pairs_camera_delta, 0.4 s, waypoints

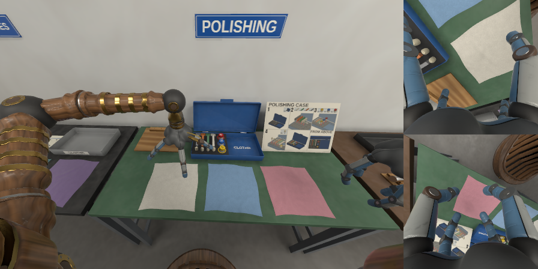R 541 165 438, 0 75 66, -93 -25 29, 80, tips 0 -50 183, 53 0 185, 0 49 184, -53 0 185. L -97 98 652, 0 75 66, 23 64 -73, 195, tips 0 110 179, 146 0 158, 0 -109 179, -145 0 158. Base. Camera 1493, 0 -75 -66

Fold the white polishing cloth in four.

R: position x=+0 y=+0 z=+0 grip=+116 thumb thumb_x=+0 thumb_y=-61 thumb_z=-5 index index_x=+86 index_y=+0 index_z=-21 middle middle_x=+0 middle_y=+60 middle_z=-5 ring ring_x=-86 ring_y=+0 ring_z=-21 | L: position x=+0 y=+0 z=+0 rotation rx=+0.2 ry=+0.1 rz=+0.1 thumb thumb_x=+0 thumb_y=+0 thumb_z=+0 index index_x=+1 index_y=+0 index_z=+0 middle middle_x=+0 middle_y=+0 middle_z=+0 ring ring_x=+0 ring_y=+0 ring_z=+0 | base forward=+1 left=-1 turn_left=+0.0
